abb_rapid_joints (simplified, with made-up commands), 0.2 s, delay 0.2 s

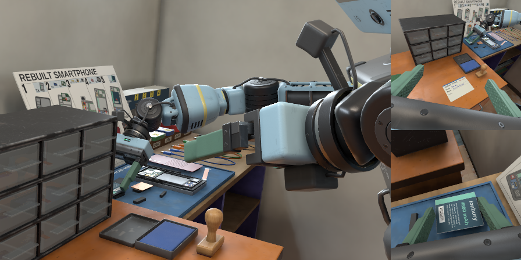R joints 110 18 -99 46 -42 50 -69, 707 -62 37, 19 72 -67, 97 -26 0, 77. L joints 20 56 59 119 -67 91 -32, 371 446 288, 64 -64 -42, -74 -66 -12, 110. Torso joints 399. Base. Camera 340 923 419, 17 -96 -22, -97 -20 10
T_ROB_R: MoveAbsJ [110.1,17.8,-99.4,45.6,-41.7,49.8,-68.6], v10, fine, tool0;
T_ROB_R: g_MoveTo 77.3;
T_ROB_L: MoveAbsJ [20.4,56.0,59.3,118.7,-66.9,90.6,-31.8], v10, fine, tool0;
T_ROB_L: g_MoveTo 110.0;
Set_torso [399.4];
Set_base [0.0,0.0,0.0];

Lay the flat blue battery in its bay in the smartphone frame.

T_ROB_R: MoveAbsJ [114.5,31.8,-103.9,66.6,-42.0,44.6,-65.3], v500, fine, tool0;
T_ROB_R: g_MoveTo 73.9;
T_ROB_L: MoveAbsJ [20.5,56.1,59.4,118.7,-66.9,90.7,-31.8], v10, fine, tool0;
